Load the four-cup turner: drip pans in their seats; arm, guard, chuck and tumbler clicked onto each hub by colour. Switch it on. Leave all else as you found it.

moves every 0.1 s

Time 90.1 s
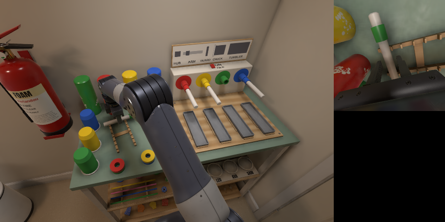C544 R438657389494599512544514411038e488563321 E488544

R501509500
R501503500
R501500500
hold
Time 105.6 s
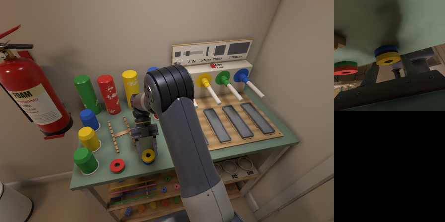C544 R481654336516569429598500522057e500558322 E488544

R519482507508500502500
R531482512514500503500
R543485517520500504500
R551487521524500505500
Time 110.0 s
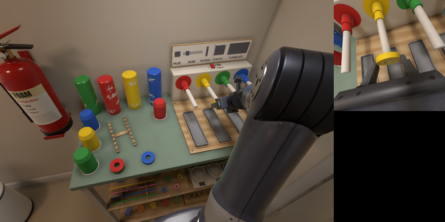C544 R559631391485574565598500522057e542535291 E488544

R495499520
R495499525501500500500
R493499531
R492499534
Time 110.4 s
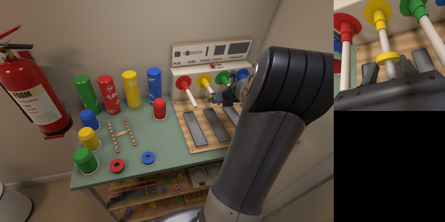C544 R557631402485574566598500522057e543537298 E488544

R492499534
R493499531
R494499526
R495499521
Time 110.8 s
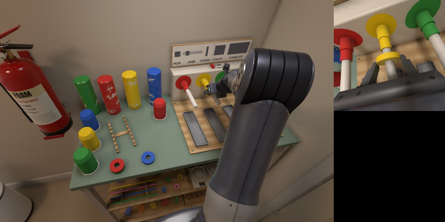C544 R554631415486574566598500522057e543542308 E488544

R496499516
R497499511
R498498508
R497499510
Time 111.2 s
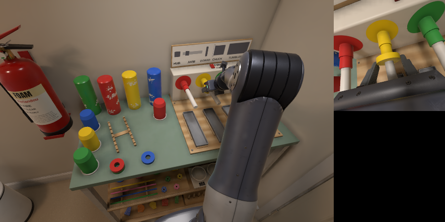C544 R553631420486575565598500522057e543544311 E488544

hold
hold
R499499505
R499499501
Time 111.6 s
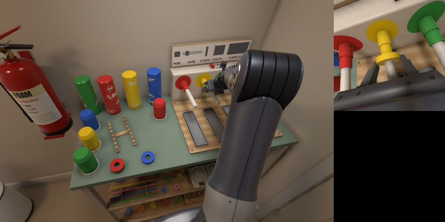C544 R553631420486575565598500521057e543544311 E488544

R500499499
R500499497
hold
hold
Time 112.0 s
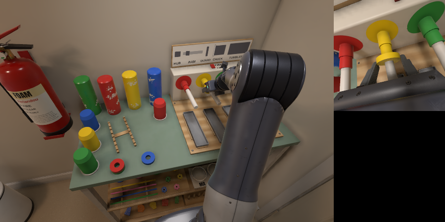C544 R553631419486574566598500521057e543543310 E488544

R499499497500500500519
hold
hold
R501499499
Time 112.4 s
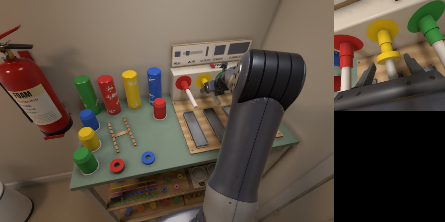C544 R553631418486574566598500521076e543543310 E488544

R501498499
R501495496
R501490492499500500500
R500483485497500500500
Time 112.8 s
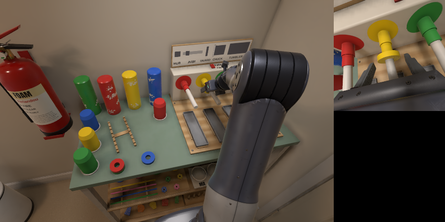C544 R553629417486574565598500521076e543542308 E488544

R497477478494500499500
R490474469489499498500
R482476462484499496500
R474483458480500495500
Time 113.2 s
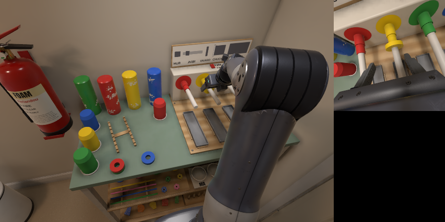C544 R549619405488584553597500522076e538537297 E488544

R468491457478501495500
R464498458477500495500
R461503459477500495500
R458509460477500496500
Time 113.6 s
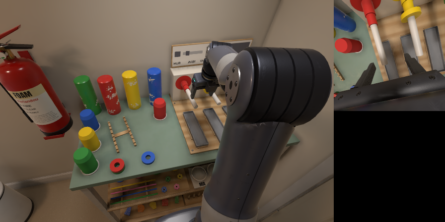C544 R535617386495597523598499522076e532534292 E488544

R456513462477500496500
R455516463477500496500
R454518464477500496500
R454520465477500496500
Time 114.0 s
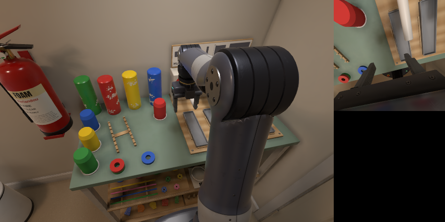C544 R516623371502600490598500521076e526536297 E488544

R454521467477499496500
R455523468478499496500
R456524469478500496500
R457525470478500496500
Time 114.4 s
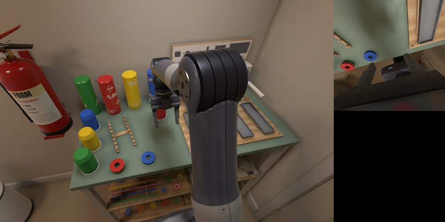C544 R497632357510591459598499522076e516542308 E488544

R459525472478500496500
R465523475480500496500
R472520480484501497500
R480517485488501498500
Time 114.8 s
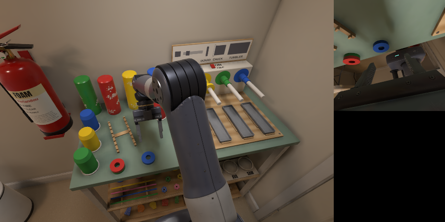C544 R483641347515576437598499522076e504553320 E488544

R487514488491500499500
R493509492495500500500
R498505496498500500500
hold
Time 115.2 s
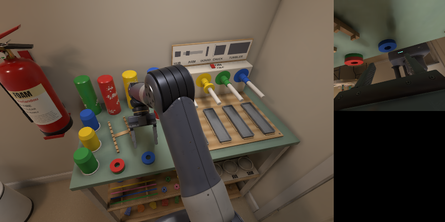C544 R478646343516568429598500522076e501558323 E488544

R501500499
hold
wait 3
R502499499
hold
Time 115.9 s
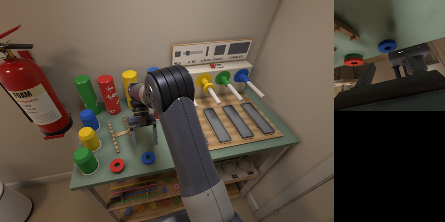C544 R478647343516568429598500522076e501558323 E488544

hold
hold
R502502498
R502506496
R502511493
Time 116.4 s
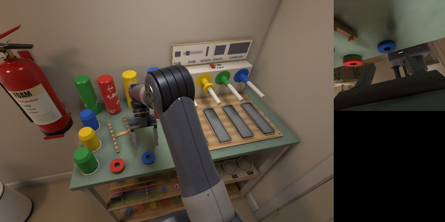C544 R478648342516568429598500522076e501558323 E488544

R503515491
R504518489
R503519489
R502517490
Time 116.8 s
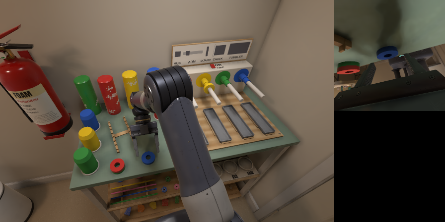C544 R479656338516568429598500522076e500559324 E488544

R502513492
R502507495
R502503497
R501501499
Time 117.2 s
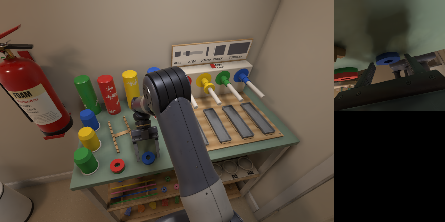C544 R480660336516568429598500522076e499560324 E488544

hold
hold
hold
R501499499500500500460
R501499499500500500460
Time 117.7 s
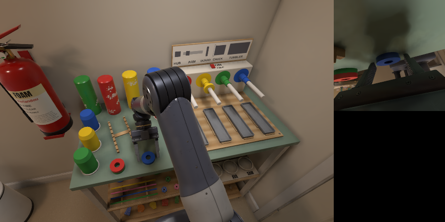C544 R480660336516568429598500522068e499560324 E488544

R501499500500500500460
R500499500500500500460
R500500499500500500490
R501500499500500500490
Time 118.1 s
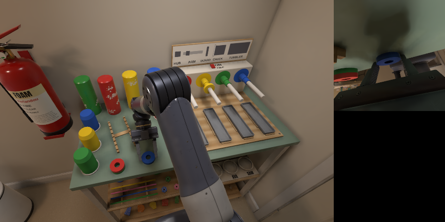C544 R480660336516568429598500522057e499560324 E488544

R502497500500500501490
R503491500501500501500
R510485502503500501500
R520481507506500501500
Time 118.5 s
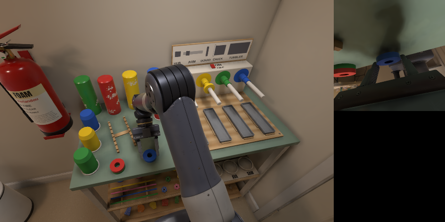C544 R483656337515570431598500522057e501557323 E488544

R533481512509500502500
R545482517513500503500
R553484520516500503500
R556487522518500503500
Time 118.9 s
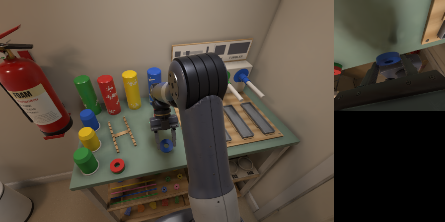C544 R502648345511584446598501521057e514547315 E488544

R556489522518500503500
R558490522518500503500
R558491523518499503500
R557492523518499503500
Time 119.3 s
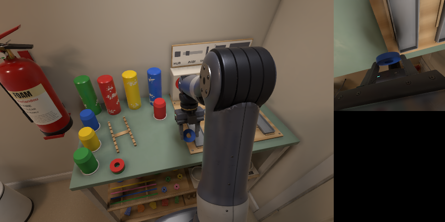C544 R526645355506595470598501521057e526539305 E488544

R556492523518500503500
R558491523518500503500
R557491523518500503500
R557492524518500503500
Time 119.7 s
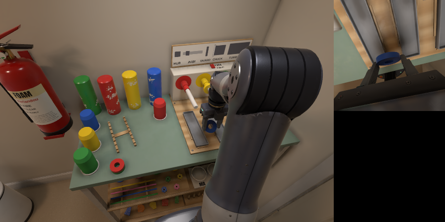C544 R550641365500600496598501521057e536536298 E488544

R556492523518500503500
R557492523519500503500
R556491523518500503500
R555491523518500503500
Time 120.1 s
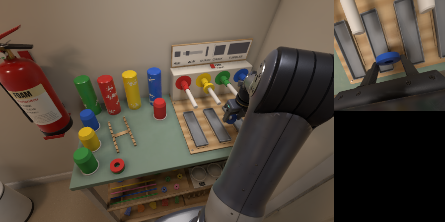C544 R571638373495598519598500521057e544537296 E488544

R556491523518500504500
R555491522518500504500
R555491522518500503500
R554491523518500503500
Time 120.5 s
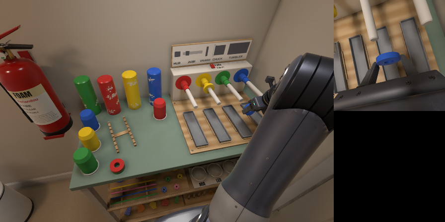C544 R598634385489587547598500522057e556541298 E488544

R550491522517500503500
R543492520515501503500
R533493518512501502500
R523496517509500502500
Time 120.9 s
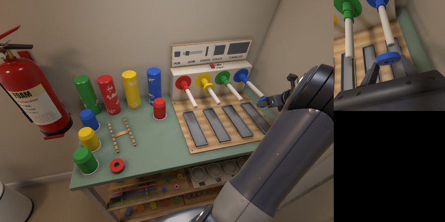C544 R615631393486576564598500521057e568548302 E488544

R514497513506500501500
R506498508
R500498504
hold
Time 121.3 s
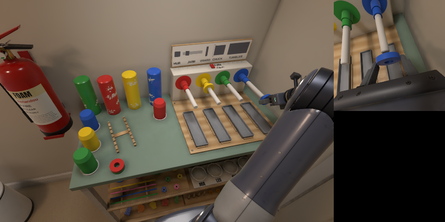C544 R618631397485573567598500521057e571550304 E488544

hold
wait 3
R498500499
hold
hold
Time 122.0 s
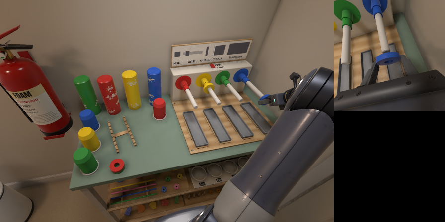C544 R617631396485573566598500521057e571550304 E488544

hold
R499499501501499500500
R498498503
R498499505500499500500
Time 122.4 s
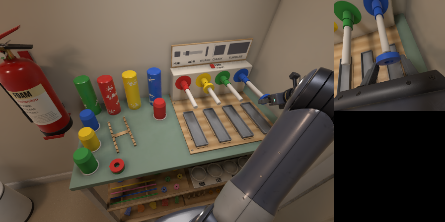C544 R617631398485573567598500522057e571550305 E488544

R497499506
R498500506
R498499506
R498499507
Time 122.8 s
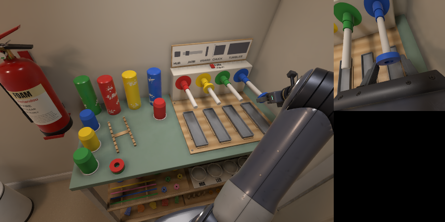C544 R616631400484573566597500523057e571552306 E488544

R497499509
R497499511
R496499514
R495499520
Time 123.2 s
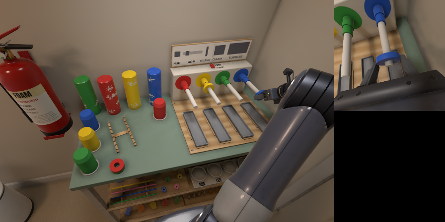C544 R615631406484573566597500523057e571553309 E488544

R494499526
R492499531501500500500
R492499534
R492498534
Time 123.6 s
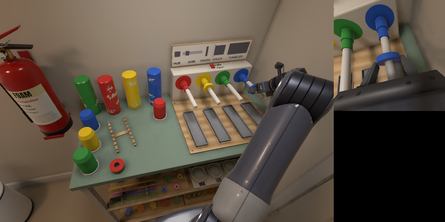C544 R612631420485573566597500523057e572559316 E488544

R493498531
R493499526
R494499521
R496499515
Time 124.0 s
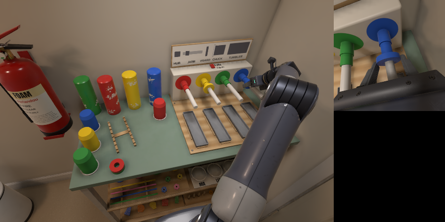C544 R609631431485573567597500523057e572566323 E488544

R497499511
R497498508
R497498510
hold
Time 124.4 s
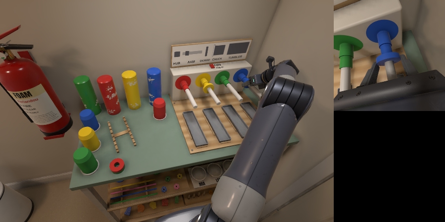C544 R609631432484574565597501523056e572568326 E488544

hold
hold
R498498505
R499498501
R499498498
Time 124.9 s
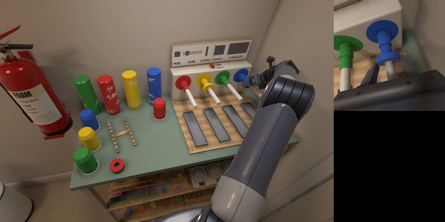C544 R609631432485574566598500522056e572567325 E488544

R499498497
hold
hold
R499498498500499500520
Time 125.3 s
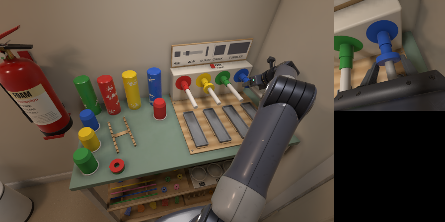C544 R609631431485573567598500521056e572566324 E488544

hold
hold
R500499498
R499499498
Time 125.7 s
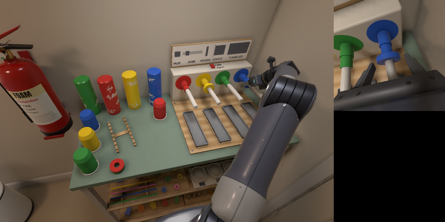C544 R609631431485573567598500522076e572566324 E488544

R500494496
R500488492
R497480486497500500500
R491473481494500500500
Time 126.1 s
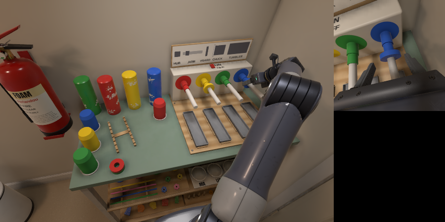C544 R608624427485575564598501522076e571563322 E488544

R478469474489501500500
R465470468485501500500
R456477466483501500500
R450486465482502500500
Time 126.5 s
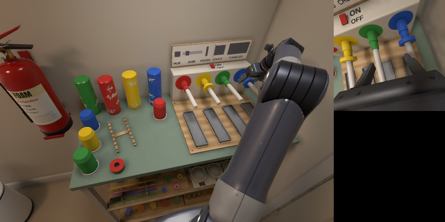C544 R593614414486587547598505520076e561551314 E488544

R446493466481502500500
R446498467482502500500
R445503467483501500500
R444505467484501500500
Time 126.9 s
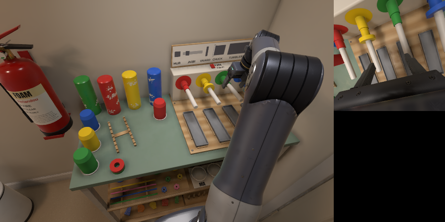C544 R570613400488596524598509515076e549543308 E488544

R444507468484502500500
R445509469484502499500
R445510469484501499500
R445510470485501500500
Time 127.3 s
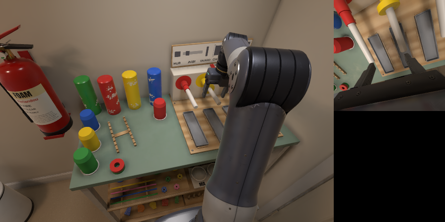C544 R547617386490599502599510510076e539540304 E488544

R446511470486502500500
R445512470486502499500
R445513470486501499500
R446513471486501499500
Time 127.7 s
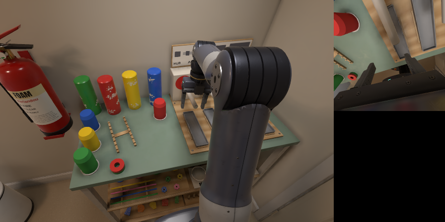C544 R523622374492598482599509506076e531539303 E488544

R447513471486502499500
R446514470486502500500
R446514471487501500500
R447514472487501499500
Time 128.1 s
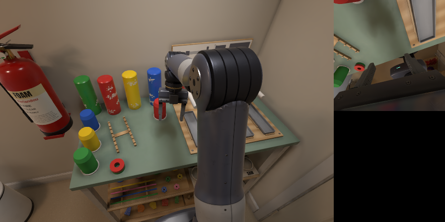C544 R500628361493593463600508502076e522540306 E488544

R446514471487502499500
R447514471487502499500
R447514472487501499500
R447514472487501499500
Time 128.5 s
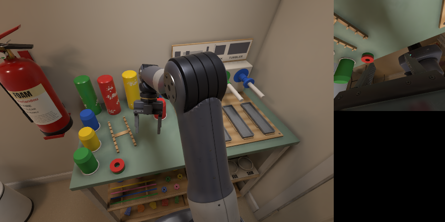C544 R477634349495584446600505499076e512545311 E488544

R448514472487502499500
R450513473487502499500
R455513475489501499500
R463511479491501499500
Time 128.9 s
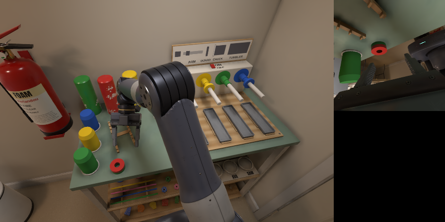C544 R457640337497573432600501497076e499553316 E488544

R473509484493501500500
R481507488495501500500
R489505492497501500500
R496503495
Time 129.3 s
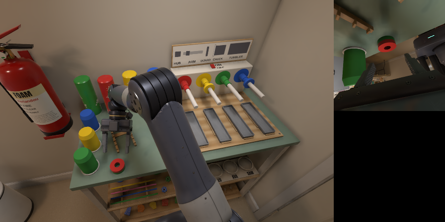C544 R449643333497569427600500495076e493557318 E488544

hold
hold
R501499500
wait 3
R502499500
R503499500
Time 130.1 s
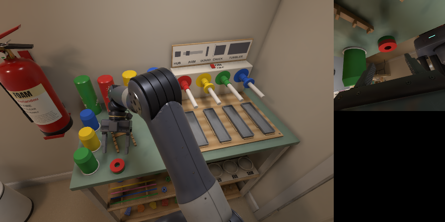C544 R449644333497569427600500495076e493557318 E488544

hold
hold
hold
R501502497
R501506495
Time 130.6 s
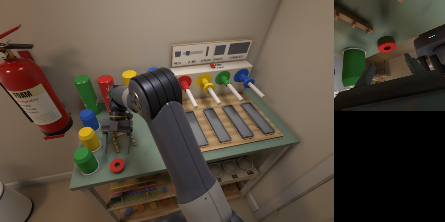C544 R449644332497569427600500495076e493557318 E488544

R500511493499500500500
R500516490
R501519488
R501520488
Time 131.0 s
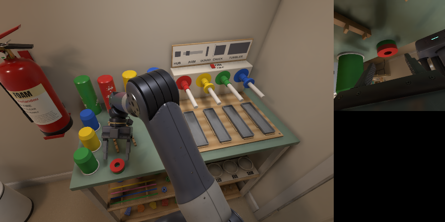C544 R449651329497568427600500495076e491559318 E488544

R501517490
R500513492
R500507495
R501503497
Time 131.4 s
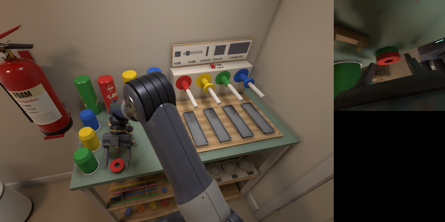C544 R449657325497568427600500495076e490560318 E488544

hold
hold
hold
R501499500500499500460
R501499500500499500460
